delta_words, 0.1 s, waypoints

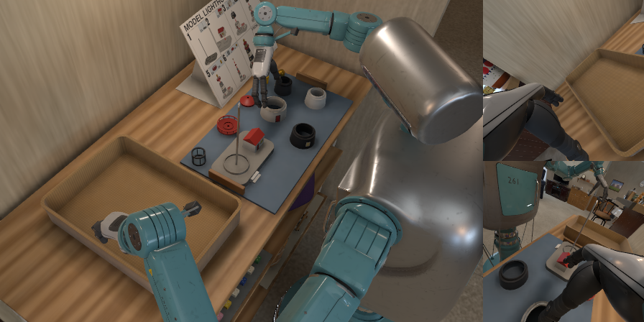R 124 831 972, 34 94 -10, -47 7 -88, 96, tips 15 -11 123, 21 104 125, 4 104 126. L -182 728 381, 0 100 0, 84 0 -54, 96, tips 15 12 123, 21 -106 124, 4 -106 125. Base. Camera 975, 3 77 64, 100 -4 0

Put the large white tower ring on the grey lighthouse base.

R right 7 up 1 away 16 tipnear 3 cw 14 tipright 2t500500500i500500500m500500500 L up 1 B500500500
